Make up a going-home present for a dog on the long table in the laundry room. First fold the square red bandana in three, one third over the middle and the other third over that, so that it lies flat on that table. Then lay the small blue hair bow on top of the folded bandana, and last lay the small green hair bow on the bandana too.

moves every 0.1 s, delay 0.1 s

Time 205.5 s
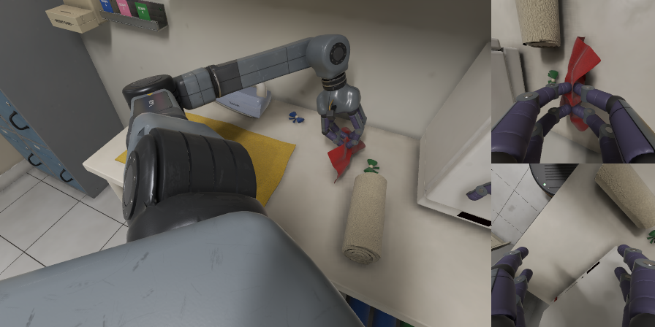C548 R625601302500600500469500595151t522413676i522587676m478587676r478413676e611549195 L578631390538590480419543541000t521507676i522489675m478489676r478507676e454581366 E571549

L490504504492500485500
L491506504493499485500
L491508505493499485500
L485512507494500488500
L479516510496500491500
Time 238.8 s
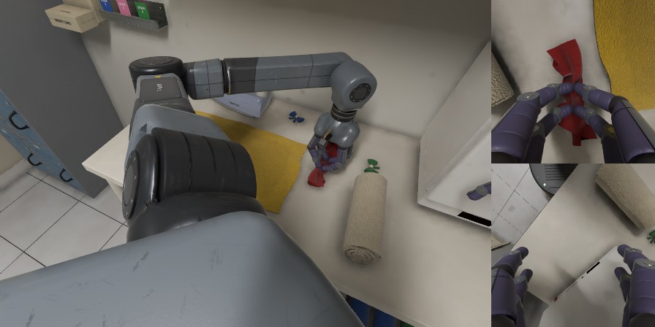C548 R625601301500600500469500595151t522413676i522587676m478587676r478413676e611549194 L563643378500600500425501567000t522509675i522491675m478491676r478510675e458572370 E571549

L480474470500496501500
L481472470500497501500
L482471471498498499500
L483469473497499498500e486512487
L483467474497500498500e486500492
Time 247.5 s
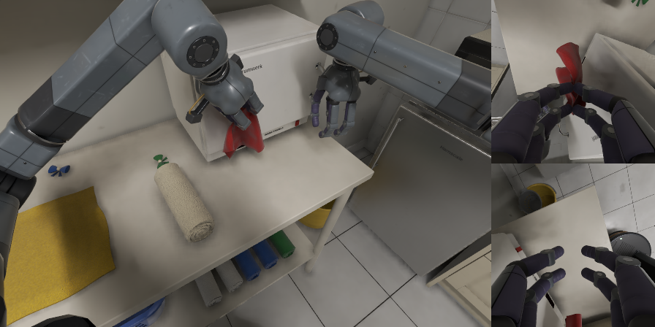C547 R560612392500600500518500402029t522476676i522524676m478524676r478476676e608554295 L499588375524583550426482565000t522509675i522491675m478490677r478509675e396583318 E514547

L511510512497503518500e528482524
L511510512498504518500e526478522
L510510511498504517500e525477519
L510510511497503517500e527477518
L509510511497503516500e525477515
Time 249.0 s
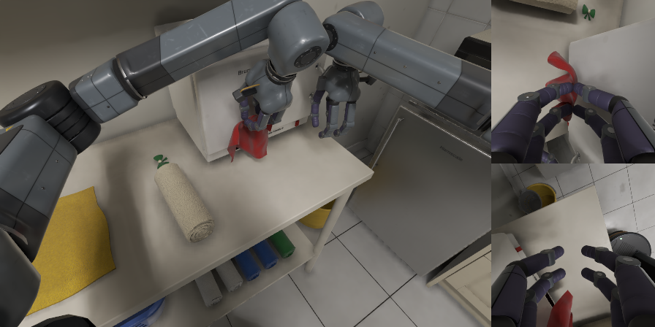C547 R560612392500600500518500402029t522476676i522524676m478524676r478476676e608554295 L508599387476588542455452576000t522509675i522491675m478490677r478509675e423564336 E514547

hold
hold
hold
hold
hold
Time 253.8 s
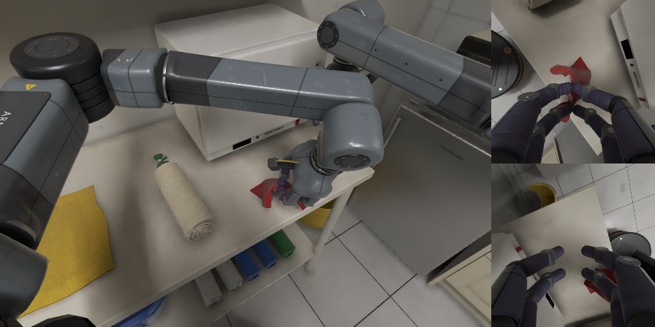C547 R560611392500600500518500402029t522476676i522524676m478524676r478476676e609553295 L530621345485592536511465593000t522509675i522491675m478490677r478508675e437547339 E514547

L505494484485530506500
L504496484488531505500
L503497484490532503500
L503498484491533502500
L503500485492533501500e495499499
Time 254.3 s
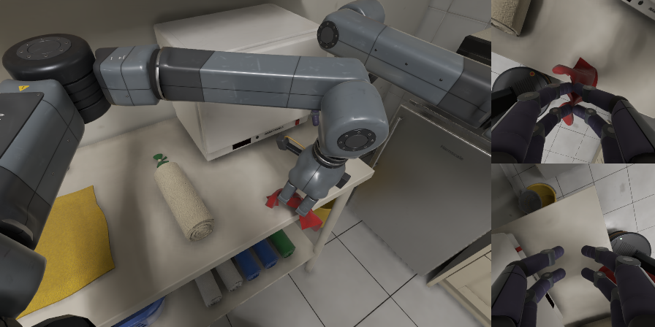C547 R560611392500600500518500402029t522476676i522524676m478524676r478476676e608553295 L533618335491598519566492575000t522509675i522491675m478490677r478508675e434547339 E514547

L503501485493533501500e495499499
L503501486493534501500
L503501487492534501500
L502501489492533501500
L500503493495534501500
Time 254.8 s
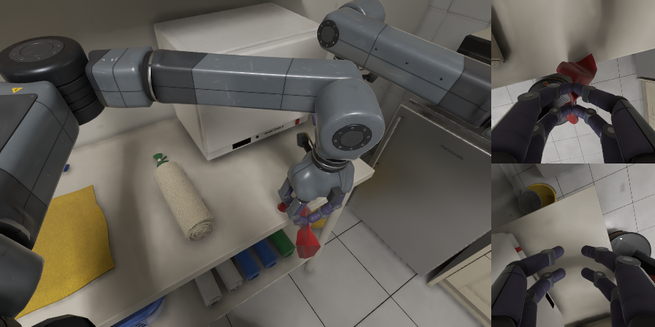C547 R560611392500600500518500402029t522476676i522524676m478524676r478476676e608553296 L534618328497599510597501526000t522509675i522491675m478490677r478508675e432548339 E514547

L499504497497534500500
L498504499498534500500
L497504500498534500500
L496504501498534500500
L496504501498534500500
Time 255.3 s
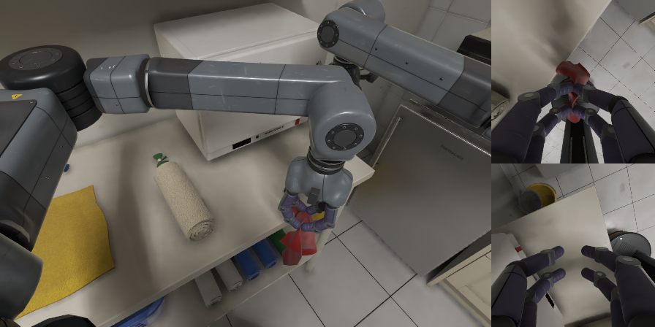C547 R560611392500600500518500402029t522476676i522524676m478524676r478476676e608553295 L534620325499600503589502455000t521508675i522491675m478490677r478508675e429551338 E514547

L497504501498534500500e495498500
L497504501499532500500e496498499
L498502501500520500500
L499501500
hold
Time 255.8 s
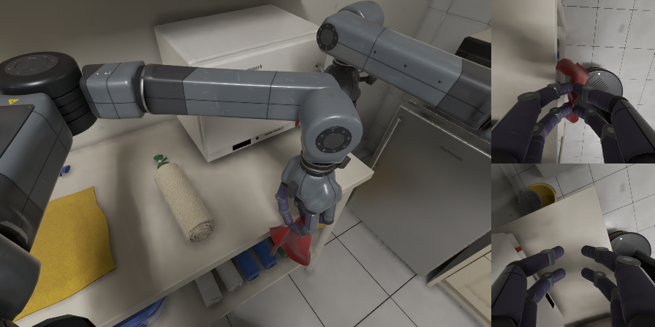C546 R560612392500600500518500402029t522476676i522524676m478524676r478476676e608554296 L532623325500600500553500415000t521508675i522491675m478490677r478508675e427553338 E514547

L500500500500500500500
hold
hold
hold
hold
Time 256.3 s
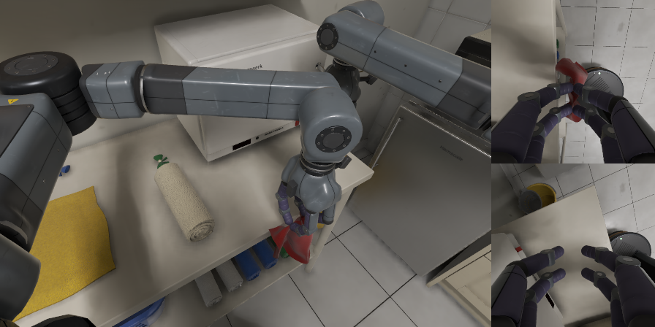C547 R560612392500600500518500402029t522476676i522524676m478524676r478476676e608554295 L532623325500600500551500414000t521508675i522491675m478490677r478508675e427553338 E514547

hold
hold
hold
hold
hold
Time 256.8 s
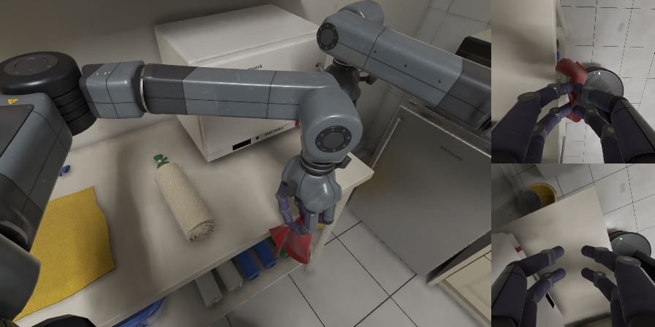C547 R560612392500600500518500402029t522476676i522524676m478524676r478476676e608554295 L532623325500600500551500414000t521508675i522491675m478490677r478508675e427553338 E514547

hold
hold
hold
hold
hold
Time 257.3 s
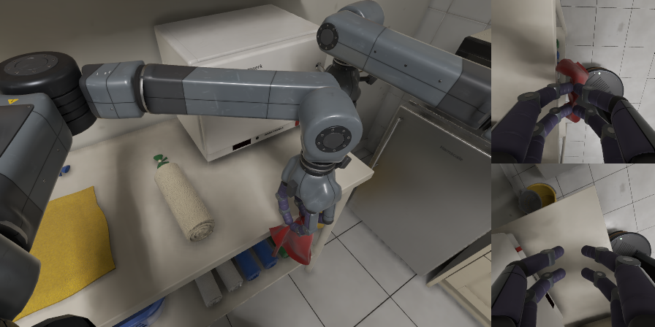C547 R560612392500600500518500402029t522476676i522524676m478524676r478476676e608554295 L532623325500600500551500414000t521508675i522491675m478490677r478508675e427553338 E514547

hold
hold
hold
hold
L495499508502500501500
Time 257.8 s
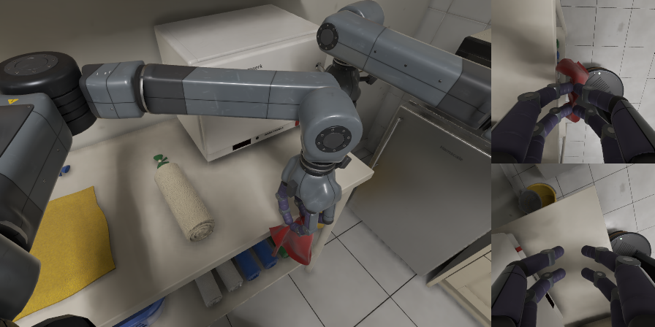C547 R560612392500600500518500402029t522476676i522524676m478524676r478476676e608554295 L532623325500600500551500414000t521508675i522491675m478490677r478508675e427553338 E514547

L489499517504500502500
L486499522504500503500
L486499523505500503500
L487499524506500503500
L487501523506500504500r500470483
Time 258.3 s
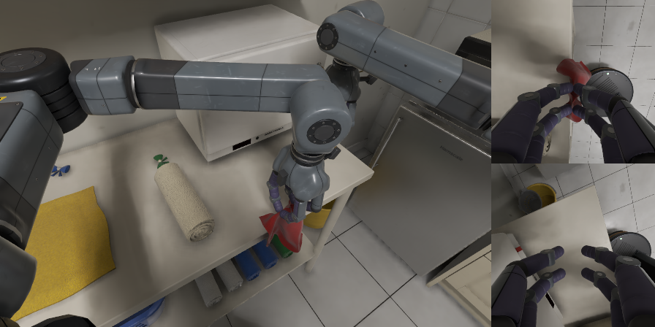C547 R560612392500600500518500402029t522476676i522524676m478524676r478476676e609554295 L527623333497600505550506414000t521508675i522491675m478490677r478508675e424551337 E514547

L486504523505500504500
L486507522505500503500
L487509521505500503500
L488510520505500503500
L490509517504500502500
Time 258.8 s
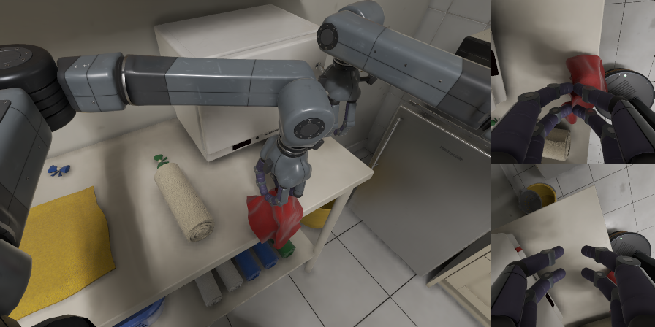C547 R560612392500600500518500402029t522476676i522524676m478524676r478476676e609554295 L519626348490598516550519415000t521508675i522491675m478490677r478508674e420550336 E514547

L493507513503500502500
L496504506502500501500
hold
hold
hold
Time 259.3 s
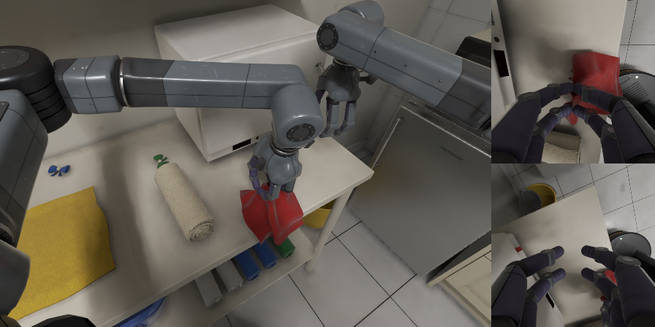C547 R560612392500600500518500402029t522476676i522524676m478524676r478476676e608554295 L516629354488597521549524416000t521508675i522491675m478490677r478508674e419550336 E514547

L500500500
hold
hold
hold
hold
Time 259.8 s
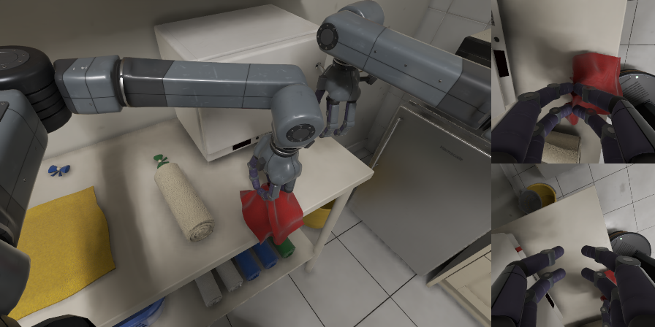C547 R560612392500600500518500402029t522476676i522524676m478524676r478476676e608554295 L516629354488597521549524416000t521508675i522491675m478490677r478508674e419550336 E514547

hold
hold
hold
hold
hold
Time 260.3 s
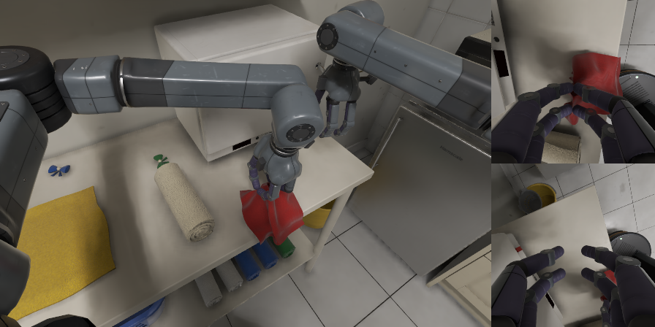C547 R560612392500600500518500402029t522476676i522524676m478524676r478476676e608554295 L516629354488597521549524416000t521508675i522491675m478490677r478508674e419550336 E514547

hold
hold
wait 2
L498507501501500501500
L497514501503500502500
L496518502503501502500
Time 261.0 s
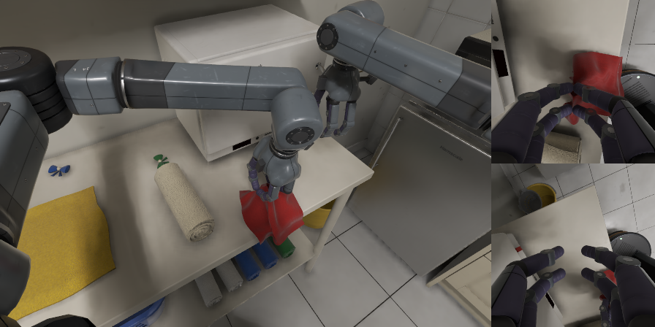C547 R560612392500600500518500402029t522476676i522524676m478524676r478476676e608554296 L515631354486597522549526417000t521508675i522491675m478490677r478508674e419550336 E514547

L496518502502501501500
L495517503499500499500
L495516504496500497500
L495515504495500496500
L495512504495500497500
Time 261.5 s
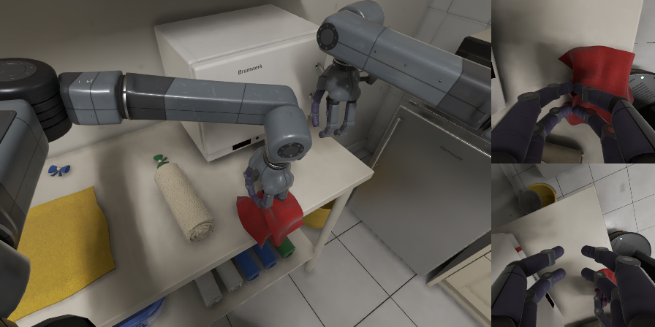C547 R560612392500600500518500402029t522476676i522524676m478524676r478476676e608554295 L513641356488597521549524416000t521508675i522491675m478490677r478508674e418554335 E514547

L497506503
hold
hold
hold
hold
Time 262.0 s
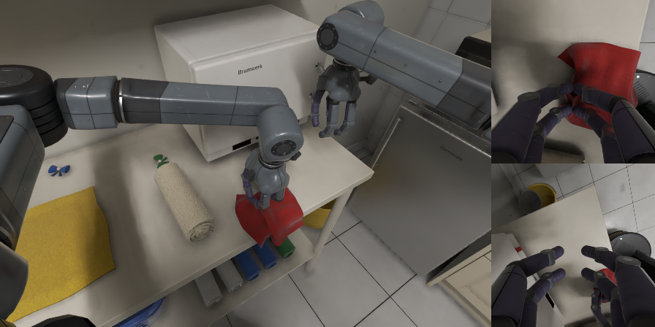C547 R560612392500600500518500402029t522476676i522524676m478524676r478476676e608554295 L512643356490598517549520415000t521508675i522491675m478490677r478508674e415556334 E514547

hold
hold
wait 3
L495500509
L489501520
L486501526501500500500
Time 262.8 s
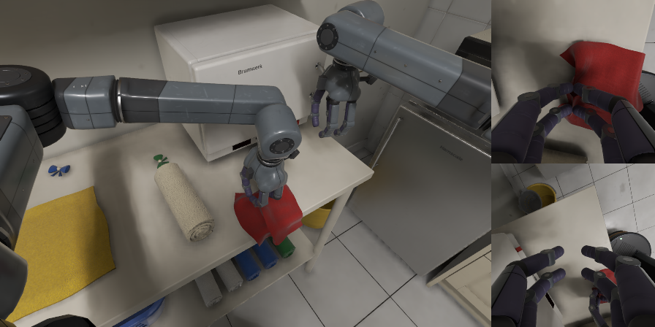C546 R560612392500600500518500402029t522476676i522524676m478524676r478476676e608554296 L510643359490598517549520415000t521508675i522491675m478490677r478508674e415556334 E514547

L485501528502500501500
L485501528
L485501527501500501500
L486501527502500501500
L487501526e497495499
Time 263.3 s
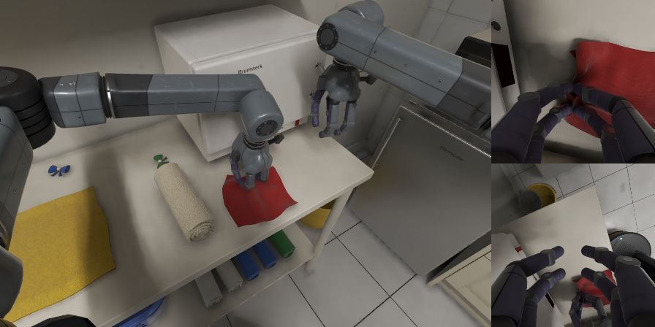C547 R560612392500600500518500402029t522476676i522524676m478524676r478476676e608554295 L503644373488597519549522416000t521508675i522491675m478490677r478508674e411556333 E514547

L489501522e497495499
L491500517501500500500e498499499
L495500509e498501499
hold
hold
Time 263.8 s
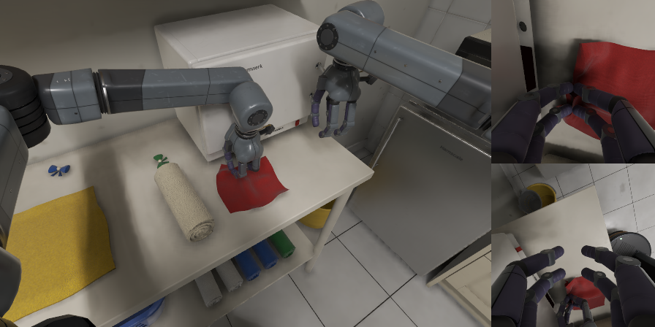C547 R560612392500600500518500402029t522476676i522524676m478524676r478476676e609554295 L497644384488597521549524416000t521508675i522491675m478490677r478508674e410555332 E514547

hold
Lm500533480
Lt501487493i500521488m500523486r500480489
Lt501502498i500503497m500504495r500498497
Lt501512501i500489501m500490499r500512501
Lt501513502i500486502m500488501r500515503
Lt500510502m500488502r500514503
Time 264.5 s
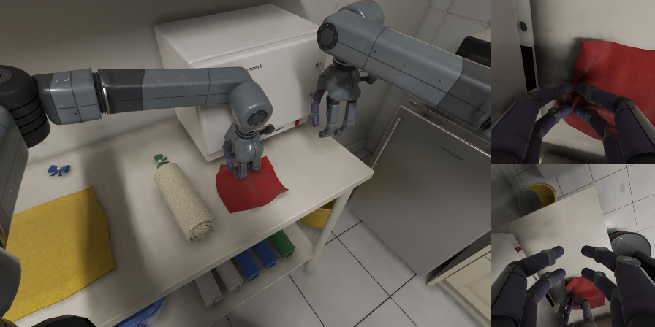C547 R560612392500600500518500402029t522476676i522524676m478524676r478476676e608554295 L497644384488597521549524416010t522516675i522487674m478486675r478513674e410555332 E514547

Li500494501m500495501r500506501
Lt500501500i500499500r500501500
Lt500499500
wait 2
Rt500498499i500502500m500502500r500498500 L501488496500497500500t500504500i500496500m500496500r500503500
Rt500498499 L503477492499494498500
Rt500499500 L504471486498487496500r500503500
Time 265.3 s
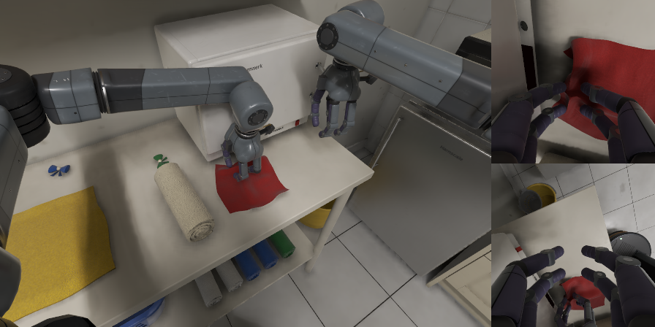C547 R560612392500600500518500402029t522476676i522524676m478524676r478476676e608554295 L497644384488597521550524417024t522521676i522479676m478478676r478522676e410554332 E514547

L505472480497479495500
L505474476497468493500
L505478472496460492500
L504481471496456491500
L503483472496455491500e490498494
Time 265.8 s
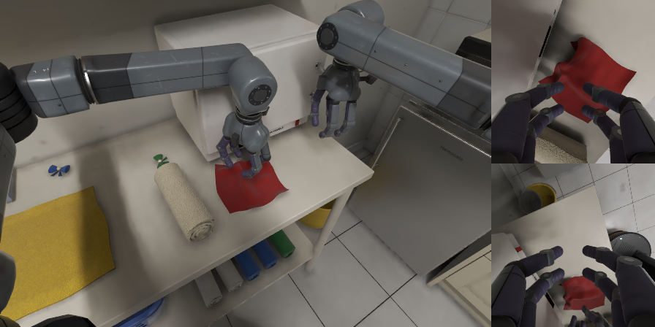C547 R560612392500600500518500402032t522474676i522526676m478526676r478474676e608554295 L500628371492599511586513451032t522525676i522475676m478474676r478525676e406552330 E514547

L501488479497455494500
R498500499 L500494488499455497500
R492504494500497500500 L498498493499455498500
R484508488500494500500 L498498494499454498500
R478509483500493499500 L497498494500454499500
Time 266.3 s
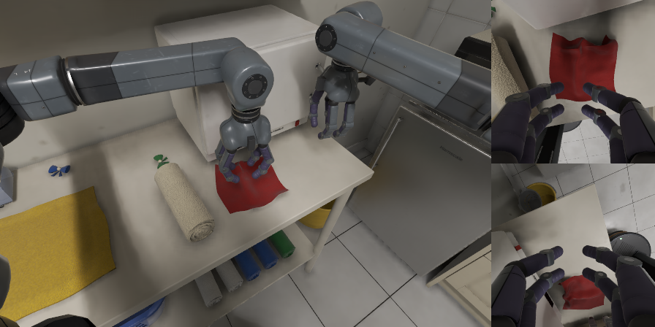C547 R558613391500600500520500402032t522474676i522526676m478526676r478474676e609554295 L501622361497600503594502535032t522525676i522475676m478474676r478525676e401552328 E514547

R475509481500492500500 L497499494500454499500e497499499
R475509481500492500500 L497499494500454499500e496498497
R476510482500492500500 L497499495500455499500e495498497
R477510483500493500500 L497500495500455499500
R479508484500493500500 L497499496500454498500
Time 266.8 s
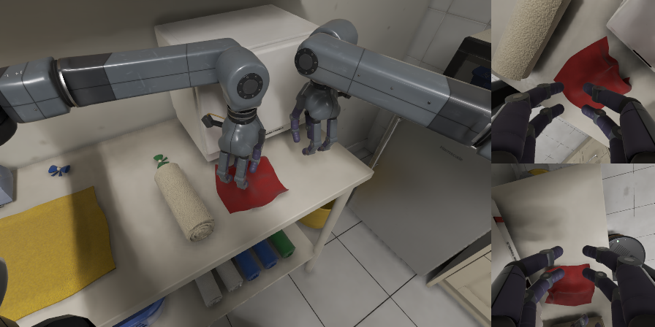C547 R545618381500600500534500406032t522474676i522526676m478526676r478474676e610557295 L499622358498600501532500595032t522525676i522475676m478474676r478525676e399552327 E514547

R482507487499494501500 L497499495500454498500
R487505490500496501500 L497499495499458499500
R493502495500498500500 L498500497499474500500
Re499496501
R500500500
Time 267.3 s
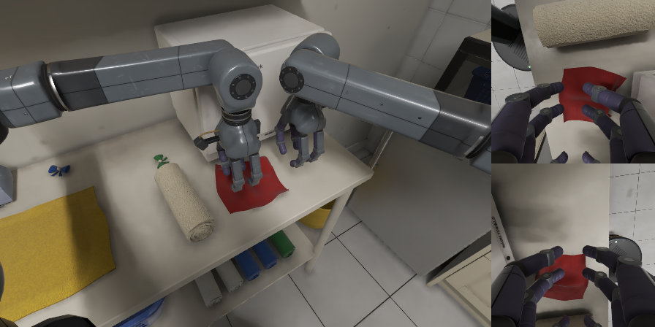C546 R537621375500600500543500410032t522474676i522526676m478526676r478474676e609559295 L498621356500600500458500591032t522525676i522475676m478474676r478525676e397553325 E514547

hold
L500499500
hold
R495505500 L497505502
R485515501 L492516506e495500497
R477523501 L487525509
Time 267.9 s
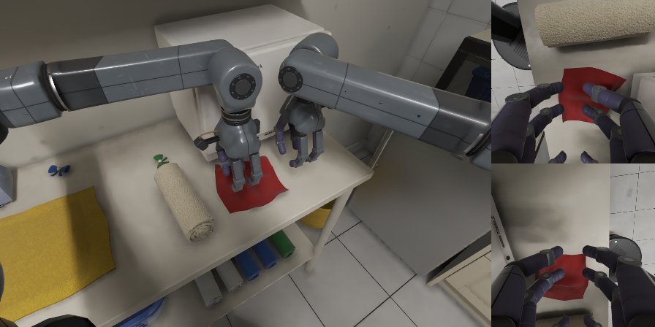C546 R535622375500600500543500409032t522474676i522526676m478526676r478474676e609558295 L497622356500600500458500591032t522525676i522475676m478474676r478525676e396553325 E514547

R473526502 L484528511
R474527501 L486530509
R477528501 L490529507
R484527500 L493526505
R493526500 L497524502
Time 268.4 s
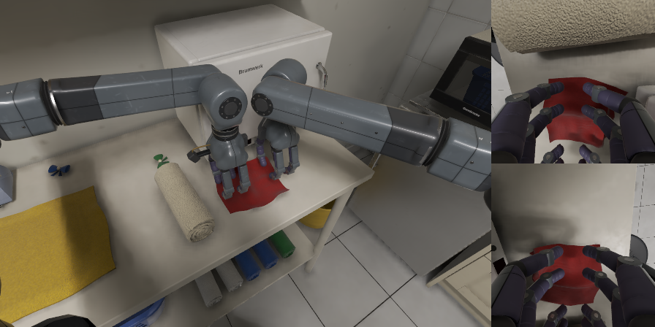C547 R524635376501600500543499410032t522474676i522526676m478526676r478474676e599565300 L491636361500600499458501591032t522525676i522475676m478474676r478525676e394557322 E514547

R498522500e497507500 L500519500
R500517500e499505499 L500514499
R500510500e500503499 L500509500
R500506498500501500500
Rm500501501 L500505500500501500500
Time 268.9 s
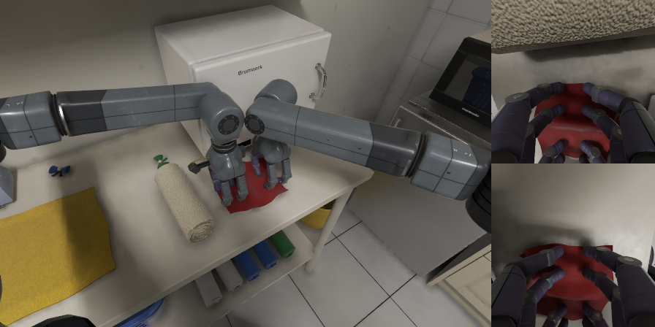C546 R520646377500600500543500410031t522475676i522526675m478525675r478474676e597569301 L490647362500600500458500591031t522525676i522475676m478475676r478525676e394560323 E514547

Rt500499501i500501501
Rr500499501 L499505500500500500500
Rt500504500i500496500m500497501r500504500 Lt500496500i500504500m500504500r500495500
Rt500505500i500496500
Rt500505500i500496500m500496501r500505500 Lt500496500m500504500r500495500
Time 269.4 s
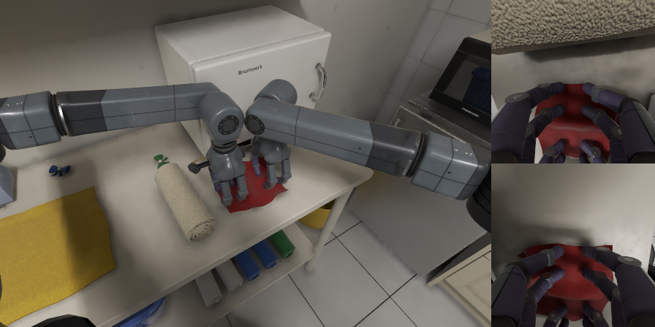C546 R520646377500600501542501409030t522476676i522525676m478524675r478474676e597569301 L490646362500600500458500591029t522524676i522476675m478476676r478524676e394560323 E514547

Rt500504500i500496500m500497500r500504500 Lt500496501i500503501m500504501r500495500
R501506500t500504501i500496501m500497501r500504501 Li500503501r500495500
Rt500504501i500496501m500497501r500504501 Lt500496500i500503500m500504500r500495500
Rt500504500i500496500m500497500r500505500 Lt500495500i500504500m500505500r500495500
Rt500505500i500495500m500496500r500506500 Li500504500r500495500
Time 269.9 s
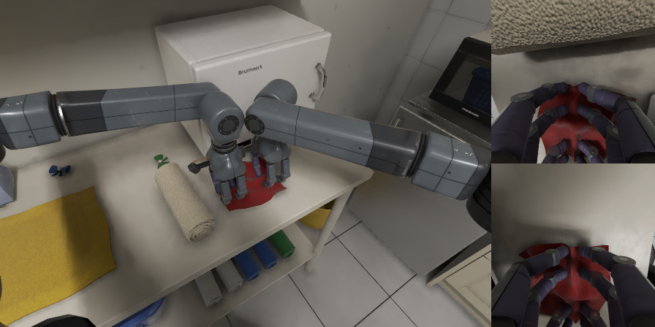C546 R520646377500600501542501409015t522484676i522518676m478518676r478480676e597569301 L490646362500600500458500591016t522517676i522482675m478483676r478517676e394560323 E514547

Rt500505500i500495500m500496500r500506500 Lt500496500m500504500r500495500
Rt500504500i500496500r500505500 Lt500496500i500504500m500504500r500495500
Rt500504500i500496500m500496500r500505500 Lm500504500r500495500
Rt500504500i500496500r500505500 Lt500497501i500504501m500504501r500496501
Ri500496500m500497500r500505500 Lt500497501i500503501m500504501r500495500
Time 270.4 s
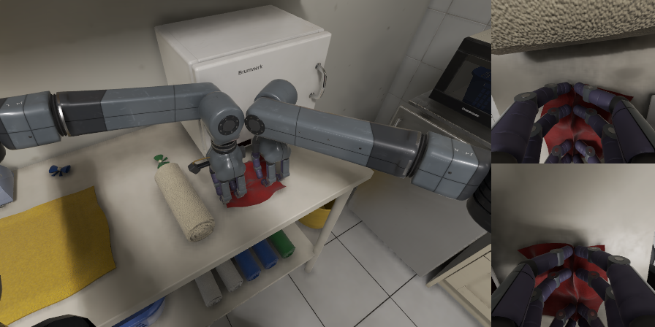C546 R520646377500600501542501409001t522491675i522512676m478513675r478488676e597569301 L490646362500600500458500591003t522509675i522487675m478489675r478510676e394560323 E514547

Rt500499500i500499500m500496501r500505500 Lt500496501i500504501m500499500r500494500
Rr500505500 Lt500495500i500505500r500496499
Rm500495500r500506500 Lt500499499i500502499m500503499
Rt500505498i500493497m500494497r500508496 Lt500490495i500514494m500517494r500486493
Rt500514494i500481491m500481491r500520490 Lt500482490i500526487m500528487r500474486
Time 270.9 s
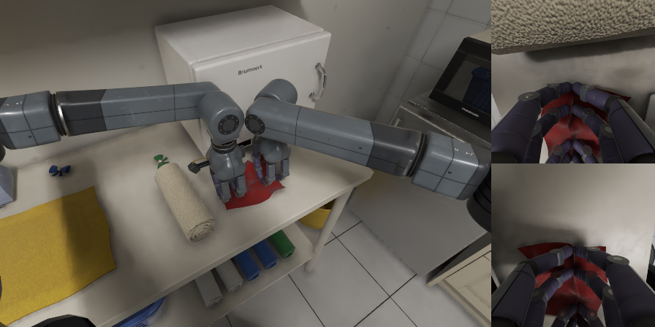C546 R520646377500600501542501409001t522491676i522511676m478510676r478491677e597569301 L490646362500600500458500591000t522507677i522489677m478487676r478507677e394560323 E514547

Rt500521489i500470484m500470483r500531482 Lt500476486i500534480m500536480r500465479
Rt500522488i500468482m500468482r500533480 Lt500476487i500534481
Rt500522488
hold
hold
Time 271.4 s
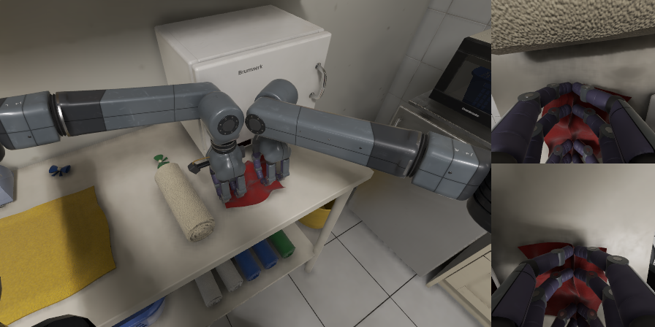C546 R520646377499600501542501409000t522492675i522510676m478510675r478491676e597569301 L490646362500600500458500591000t522506676i522490676m478489676r478508676e393560323 E514547

R502498499505500502500 L499497500505500503500
R503490498510500504500 L499489498510500505500
R504483497513500506500 L502482496513500506500
R503481495514499507500 L502481494514500507500
R503487495514500507500 L501487494514500507500
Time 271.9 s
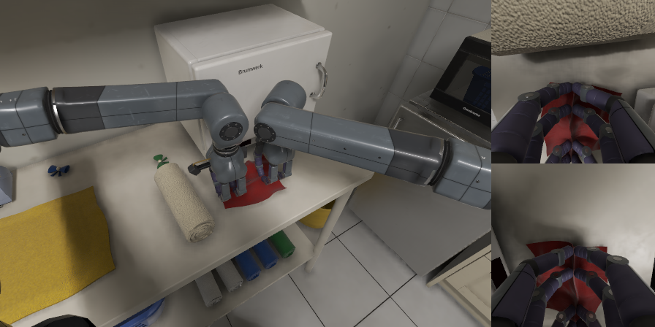C547 R520643376495599511541512410000t522492675i522510676m478510675r478491676e606568295 L489643361496599510458489590000t522506676i522490676m478489676r478508677e393557322 E514547

R503493496513500506500 L501493495513500507500r500465479
R502496497513500506500 L502495497513500507500
R502495497514500507500 L502496496514500507500
R503495495514500507500 L502495494514500507500
R503495495514500507500 L502495494514500507500
